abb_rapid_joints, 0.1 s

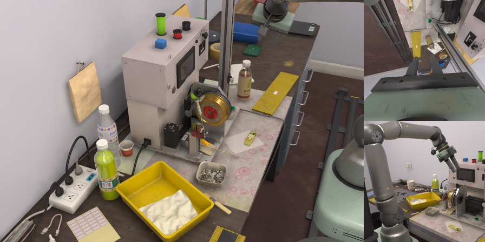R joints 5 -12 2 111 -28 69 -86, 404 -118 395, 19 -46 -87, 98 6 19, 32. Torso joints 428. Camera 156 1010 923, 35 -72 -60, -90 -43 -2
MoveAbsJ [4.8,-11.7,1.7,110.8,-28.4,69.3,-86.3], vmax, fine, tool0;
g_MoveTo 31.8;
Set_torso [428.4];

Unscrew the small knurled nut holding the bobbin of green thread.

MoveAbsJ [6.6,-10.8,4.1,111.2,-25.7,66.0,-62.8], vmax, fine, tool0;
